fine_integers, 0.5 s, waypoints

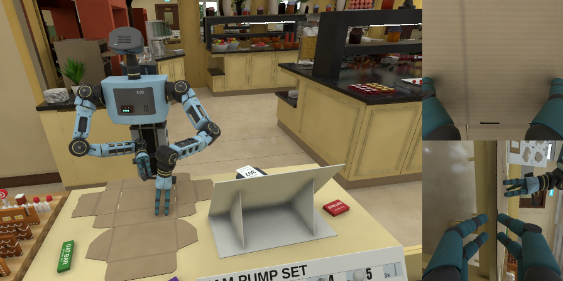R 293 46 800, 93 29 -24, 24 3 97, 14, tips 19 -15 131, 19 15 131, -19 15 131, -19 -15 131. L 506 154 799, 2 -20 -98, -99 -13 0, 112, tips 19 93 114, 19 -94 113, -19 -97 110, -19 95 112. Base. Camera 1369 351 1491, -90 2 -44, 4 100 -3
29259,4597,80042,12404,16086,13035,1404,1858,-1514,13098,1857,1510,13117,-1857,1510,13117,-1857,-1518,13117,50615,15361,79861,22511,-19767,2262,11170,1856,9320,11376,1857,-9374,11331,-1857,-9677,11048,-1857,9534,11185,0,0,0

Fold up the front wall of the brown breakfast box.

29345,4570,80013,12414,16091,13032,1421,1858,-1519,13101,1857,1526,13123,-1857,1526,13123,-1857,-1527,13122,50736,14932,79477,22518,-19765,2393,11170,1857,9395,11271,1857,-9472,11229,-1857,-8901,11717,-1857,8904,11713,19,-17,-7
